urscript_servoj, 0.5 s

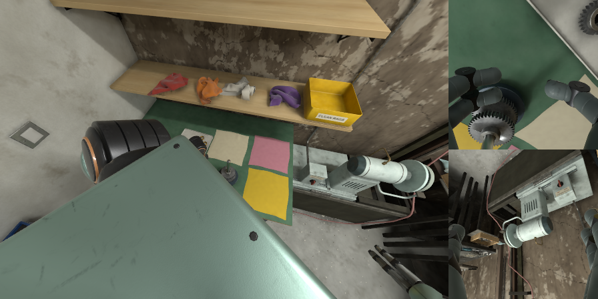R joints -27 76 141 32 -62 -32, 418 -327 1162, 57 1 -82, 0 100 1, 126, tips 0 -75 146, 12 74 147, -12 74 147. L joints -32 40 104 36 -70 -101, 252 414 899, 0 0 -100, 35 94 0, 42, tips 0 30 130, 12 -29 131, -12 -29 131. Torso joints 941. Base. Head 49 57. Camera 97 52 1689, 36 40 -84, 75 -66 0
servoj([-0.4692, 1.3199, 2.4580, 0.5564, -1.0820, -0.5595]) # right
rq_move(0) # right
set_thumb([0.000, -0.075, 0.146]) # right
set_index([0.012, 0.074, 0.147]) # right
set_middle([-0.012, 0.074, 0.147]) # right
servoj([-0.5578, 0.7052, 1.8217, 0.6256, -1.2140, -1.7557]) # left
rq_move(170) # left
set_thumb([0.000, 0.030, 0.130]) # left
set_index([0.012, -0.029, 0.131]) # left
set_middle([-0.012, -0.029, 0.131]) # left
set_torso([0.941])
set_base([0.000, 0.000, 0.0000])
set_head([0.8485, 1.0009])

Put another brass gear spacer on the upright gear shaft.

servoj([-0.4696, 1.3213, 2.4581, 0.5564, -1.0817, -0.5582]) # right
servoj([-0.7165, 0.8137, 1.6907, 0.7480, -0.9385, -1.4931]) # left
set_index([0.012, -0.030, 0.131]) # left
set_base([0.000, 0.000, -0.0002])
set_head([0.8466, 1.0006])
